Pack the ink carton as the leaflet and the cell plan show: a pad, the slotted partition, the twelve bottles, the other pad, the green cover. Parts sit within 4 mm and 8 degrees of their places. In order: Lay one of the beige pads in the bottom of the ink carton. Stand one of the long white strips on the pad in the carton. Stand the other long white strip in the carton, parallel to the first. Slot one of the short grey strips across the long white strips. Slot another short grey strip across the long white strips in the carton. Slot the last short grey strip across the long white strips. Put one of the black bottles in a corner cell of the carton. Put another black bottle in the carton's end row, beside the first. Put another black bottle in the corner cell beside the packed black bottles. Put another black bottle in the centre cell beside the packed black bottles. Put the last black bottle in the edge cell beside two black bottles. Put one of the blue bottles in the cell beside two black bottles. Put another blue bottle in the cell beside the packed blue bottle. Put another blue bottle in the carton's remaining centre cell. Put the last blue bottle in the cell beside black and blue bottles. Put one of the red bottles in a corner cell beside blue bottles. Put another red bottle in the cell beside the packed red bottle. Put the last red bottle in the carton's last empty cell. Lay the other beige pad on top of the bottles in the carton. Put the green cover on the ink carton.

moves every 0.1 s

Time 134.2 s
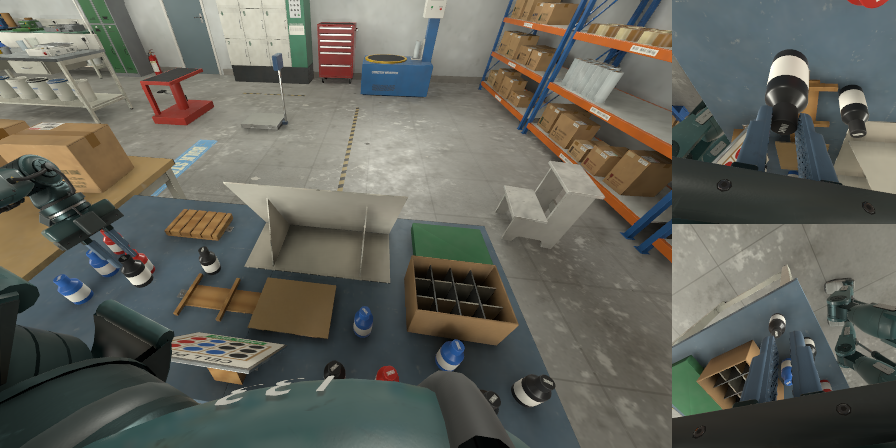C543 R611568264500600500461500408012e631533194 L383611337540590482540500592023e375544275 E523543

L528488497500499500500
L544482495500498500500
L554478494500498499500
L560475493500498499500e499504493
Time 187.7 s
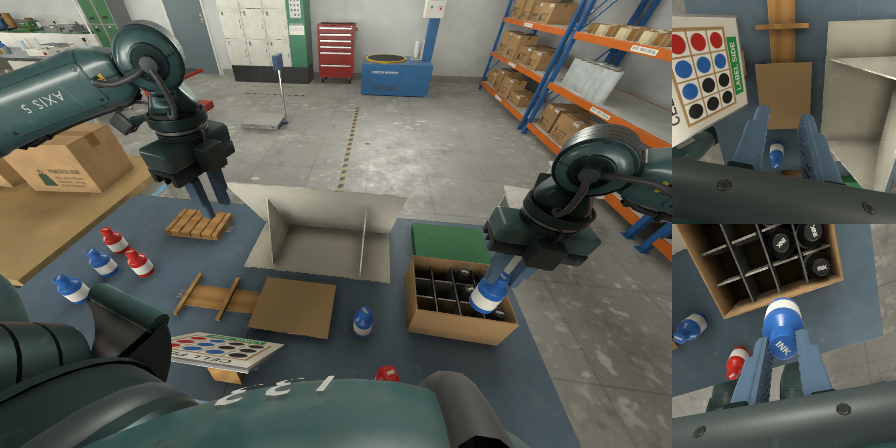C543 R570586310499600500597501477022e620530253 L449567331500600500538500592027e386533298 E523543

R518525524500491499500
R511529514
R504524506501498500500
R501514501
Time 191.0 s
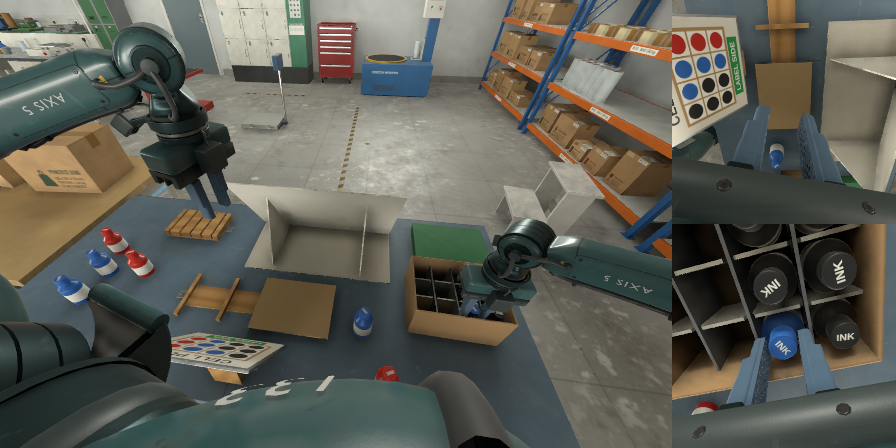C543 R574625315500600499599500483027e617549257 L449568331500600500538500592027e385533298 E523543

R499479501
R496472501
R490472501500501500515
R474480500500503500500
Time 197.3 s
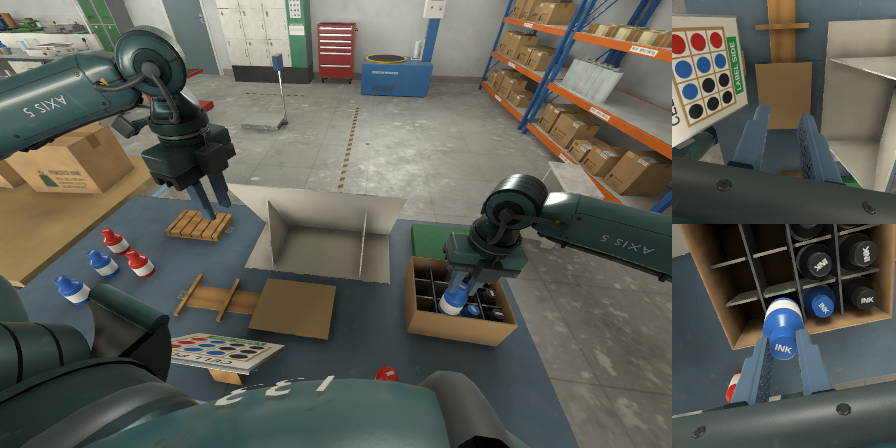C543 R562608317500600500599500484023e614543263 L449569331500600500538500592027e385533298 E523543

R500535500
R500535500
R500532499
R500522499
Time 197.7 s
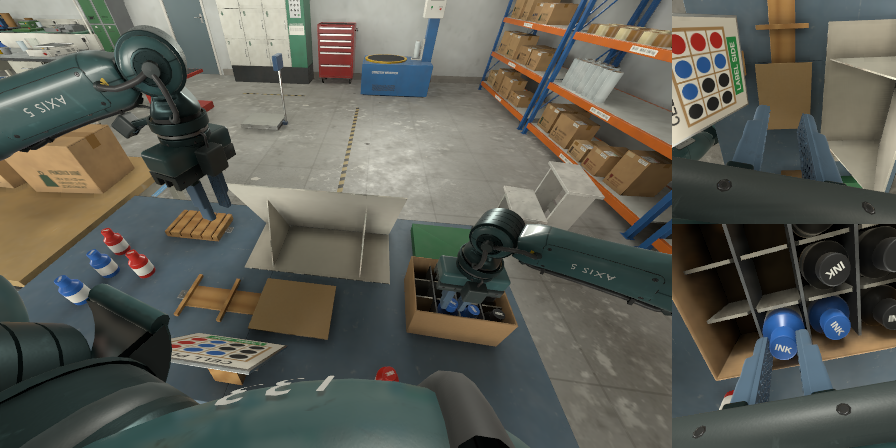C543 R563622317500600500599500483023e612550263 L449569331500600500538500592027e385533298 E523543

R500513500
R500508500
R500506500
R500504500
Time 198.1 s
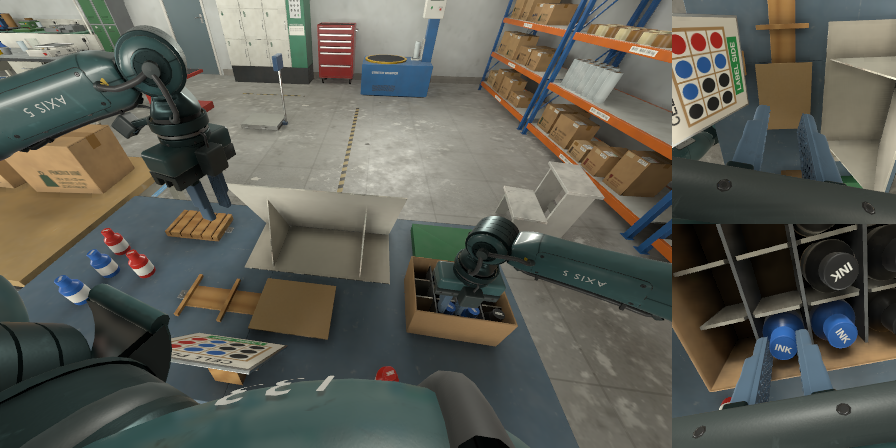C543 R563625317500600500599500483023e612552263 L449569331500600500538500592027e385533298 E523543

hold
hold
R500503500500500500510
R500501500500500500504
hold
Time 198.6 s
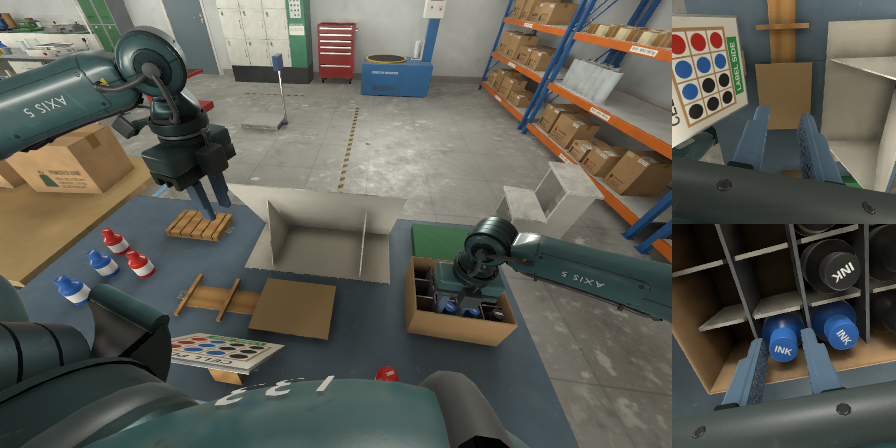C543 R562626317500600500599500483028e611552263 L449569331500600500538500592027e385533298 E523543

hold
hold
hold
hold
hold
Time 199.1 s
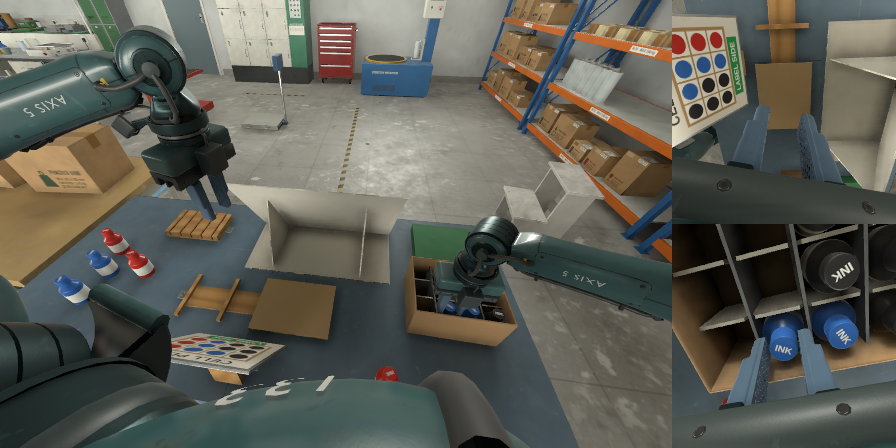C543 R562625317500600500599500483027e612552263 L449569331500600500538500592027e385533298 E523543

R500489500 L492502511500497500515
R501478500 L482505523499494499500
R503470498 L471509533499491499500
R504469495499501500500 L462512538499488499500
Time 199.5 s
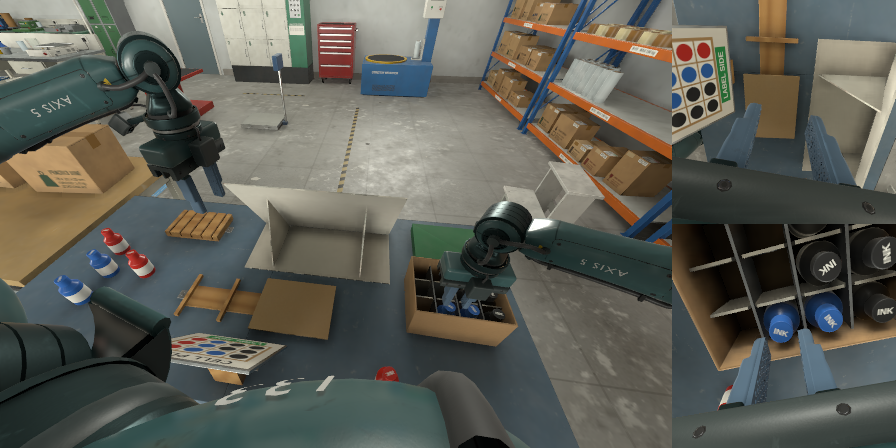C543 R563615316500600500599500483027e613548262 L440571342501600499529501596042e384535296 E523543

R506475493500506500500e508485493 L455516537499487499500
R509483491500512500500e508488492 L450519533498487499500
R515484484499519500500 L446521525496486500500
R522480477499524500500 L444523519495486500500
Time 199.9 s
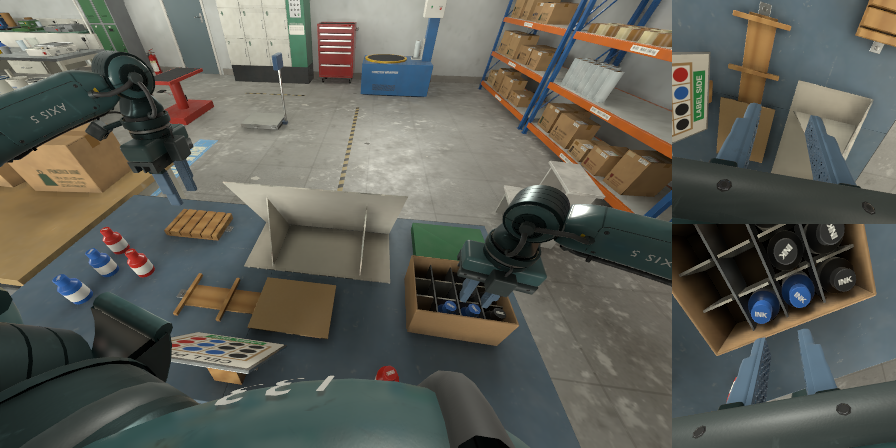C543 R568606311500600500593500463027e618542257 L419579354503600494509506599042e382537293 E523543

R528474469500530500500 L443524512495487500500
R532470464500535500500 L442525506495488500500
R534468462500537500500 L441525501495488500500
R535468462499538500500 L442525499495487499500
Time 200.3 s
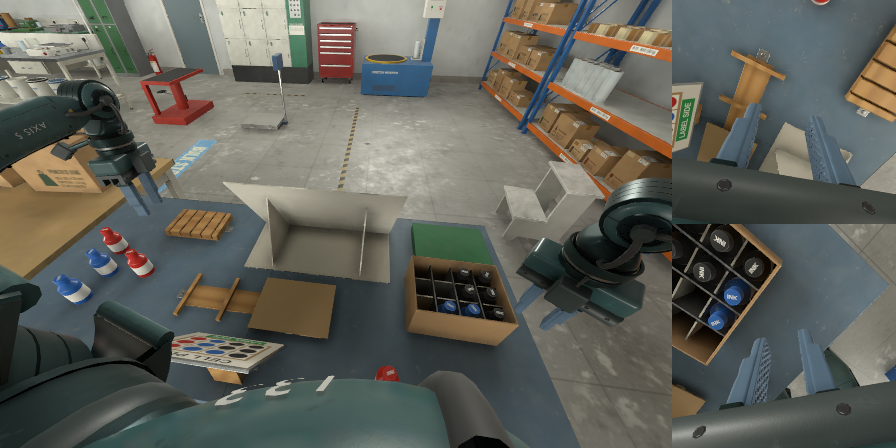C543 R582593295500600500563500422027e628537239 L394589357507599487491514599042e381539290 E523543

R535469462499538500500 L444524497499482496500
R536468462499538500500 L446523496504475493500
R536468461500537500500 L447521495508470492500
R535468461500537500500 L447520494510467491500
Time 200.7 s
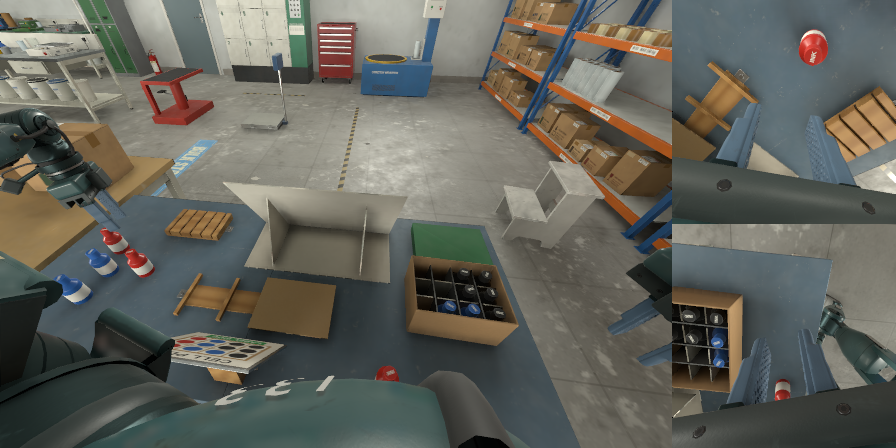C543 R595581281500600501519501402027e633534216 L374598355519598495461512591042e378540284 E523543

R535469463499537500500 L447519493512466492500
R533470465499535500500 L446519492513466493500e493515475
R526476472499528500500e496499467 L446518492513467495500e495521474
R518483480499519500500 L449517492513469496500
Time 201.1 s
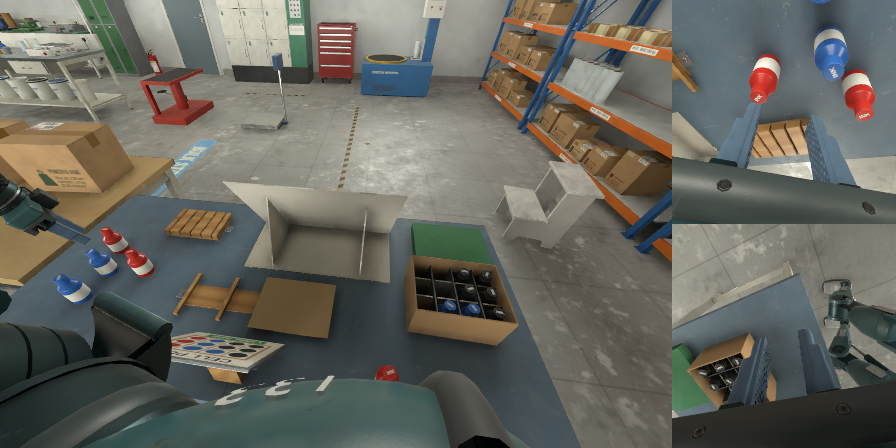C543 R609568265500600501467501406027e632534197 L349607351524593527419504559042e375546275 E523543

R510492491499510500500 L458514493510475498500
R504498497 L470510495507483500500
L486504499504491501500
L495501500
